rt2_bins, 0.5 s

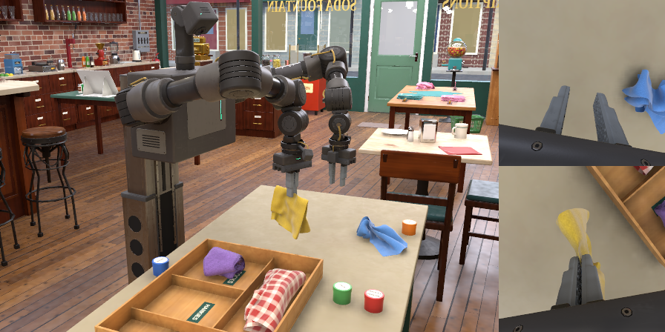R 472 -63 201, 0 0 -100, -38 -92 0, 3. L 491 261 150, 0 0 -100, 98 -22 -1, 31. Base. Camera 1060 -1307 657, -49 83 -26, 86 51 0

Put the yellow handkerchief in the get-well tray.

0 129 109 130 128 128 114 250 128 128 128 128 128 128 183 128 128 128
